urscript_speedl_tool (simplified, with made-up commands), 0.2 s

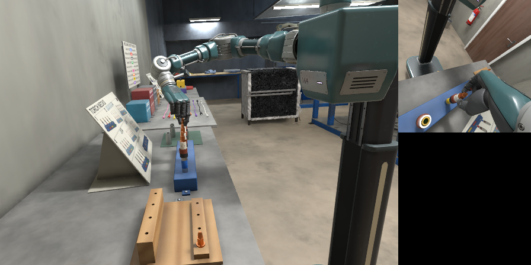R -74 217 875, 0 100 -1, 60 -1 -80, 7, tips 16 32 124, 16 63 125, 7 45 63, -10 43 56, -22 42 51. Base. Camera 1180, -2 29 96, 100 5 0

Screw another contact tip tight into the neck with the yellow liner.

speedl(in_tool([0.001, 0.007, -0.002, -0.01, 0.00, -1.96]), a=5)
rq_move(236)
set_thumb([0.000, 0.000, 0.000])
set_index([0.000, 0.000, 0.000])
set_middle([0.000, -0.008, 0.027])
set_ring([0.001, -0.002, 0.022])
set_little([-0.002, -0.005, 0.015])
set_base([0.000, 0.000, 0.00])
